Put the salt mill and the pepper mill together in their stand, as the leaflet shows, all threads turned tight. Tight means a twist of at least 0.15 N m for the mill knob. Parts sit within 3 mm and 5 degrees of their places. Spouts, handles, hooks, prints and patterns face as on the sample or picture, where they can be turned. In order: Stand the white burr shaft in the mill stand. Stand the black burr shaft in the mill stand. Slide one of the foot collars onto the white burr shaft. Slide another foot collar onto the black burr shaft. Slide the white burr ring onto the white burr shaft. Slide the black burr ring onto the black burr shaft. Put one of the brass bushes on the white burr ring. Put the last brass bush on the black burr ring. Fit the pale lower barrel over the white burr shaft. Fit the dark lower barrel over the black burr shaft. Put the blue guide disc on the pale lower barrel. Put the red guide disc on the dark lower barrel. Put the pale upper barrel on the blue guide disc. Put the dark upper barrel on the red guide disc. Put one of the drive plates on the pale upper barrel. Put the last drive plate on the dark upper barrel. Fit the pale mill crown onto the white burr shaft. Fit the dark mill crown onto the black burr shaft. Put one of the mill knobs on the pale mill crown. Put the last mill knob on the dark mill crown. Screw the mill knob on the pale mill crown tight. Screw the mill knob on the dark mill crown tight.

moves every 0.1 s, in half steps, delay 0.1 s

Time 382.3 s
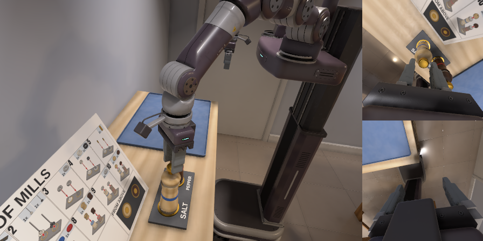C531 R570593554499600500515500599094e577467553 L504601360500600501454499589036e548504396

L503510500
L504506502
hold
hold
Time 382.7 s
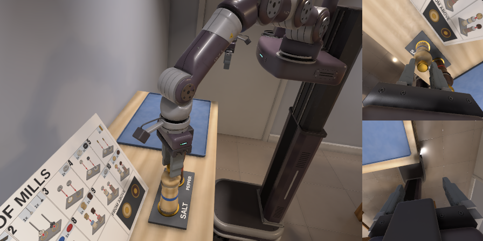C531 R570593554499600500515500599094e577467553 L504604360500600501454499589036e547506396

L502498503498500501464
hold
hold
L503498500
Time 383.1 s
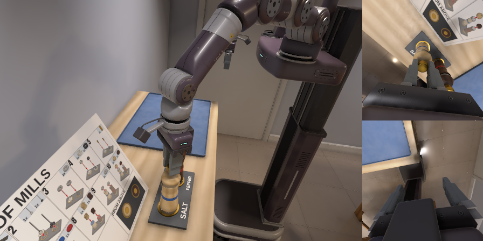C531 R570593554499600500515500599094e577467553 L504604360500600500454500589024e547506396

hold
hold
L501500502500548500500
L501500502500594500500
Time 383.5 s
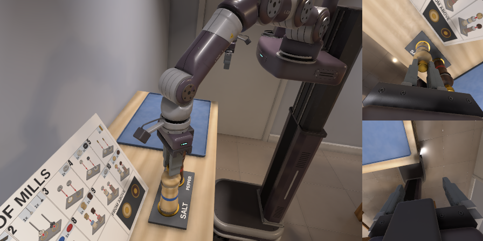C531 R570593554499600500515500599094e577467553 L504604360500600500458499591024e547506396

L504500502500608500500
L504502502500610500500
L502502503500612500500
L502502503500612500500
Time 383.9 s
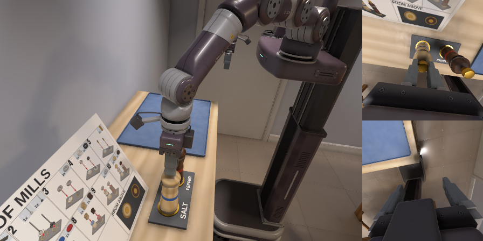C531 R570593554499600500515500599094e577467553 L504604360500600501537499593024e547506396

L503502500500610500500
L503502500500612500500
L504502502500612500500
L502502503500612500500
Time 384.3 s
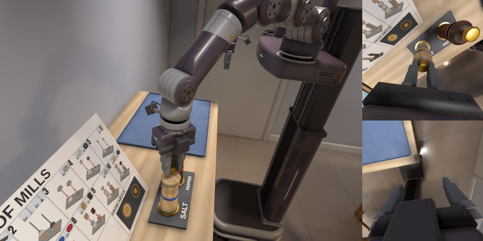C531 R570593554499600500515500599094e577467553 L504605360500600501589500545024e547507396

L502502503500612500500
L504502502500610500500
L504502502500612500500
L503502500500612500500
